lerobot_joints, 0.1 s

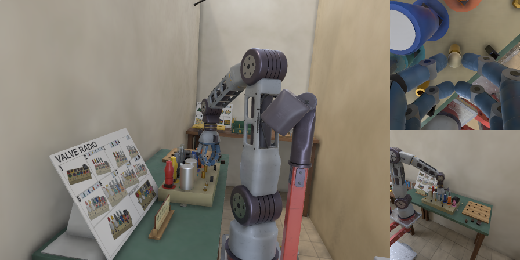R joints 59 -3 122 0 60 78, 508 -316 84, 0 0 -100, -74 -67 -1, 15, tips 18 -15 146, 18 15 146, -18 7 143, -18 -9 143. Torso joints 217. Base. Camera 406 777 426, 15 -97 -18, -99 -16 4
{"j1.pos": 59.4, "j2.pos": -2.6, "j3.pos": 122.2, "j4.pos": 0.4, "j5.pos": 60.4, "j6.pos": 78.3, "grip.pos": 12, "thumb_x.pos": 18.4, "thumb_y.pos": -15.5, "thumb_z.pos": 146.3, "index_x.pos": 18.4, "index_y.pos": 15.3, "index_z.pos": 146.0, "middle_x.pos": -18.4, "middle_y.pos": 6.8, "middle_z.pos": 143.0, "ring_x.pos": -18.4, "ring_y.pos": -8.6, "ring_z.pos": 143.3, "t1.pos": 217.3, "forward.pos": 0.0, "left.pos": 0.0, "turn_left.pos": 0.0}

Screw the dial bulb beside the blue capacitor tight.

{"j1.pos": 60.7, "j2.pos": -2.0, "j3.pos": 121.5, "j4.pos": 0.3, "j5.pos": 60.7, "j6.pos": 48.0, "grip.pos": 16, "thumb_x.pos": 18.4, "thumb_y.pos": -18.5, "thumb_z.pos": 145.3, "index_x.pos": 18.4, "index_y.pos": 18.1, "index_z.pos": 146.0, "middle_x.pos": -18.4, "middle_y.pos": 9.4, "middle_z.pos": 142.9, "ring_x.pos": -18.4, "ring_y.pos": -11.4, "ring_z.pos": 143.3, "t1.pos": 217.3, "forward.pos": 0.0, "left.pos": 0.0, "turn_left.pos": 0.0}
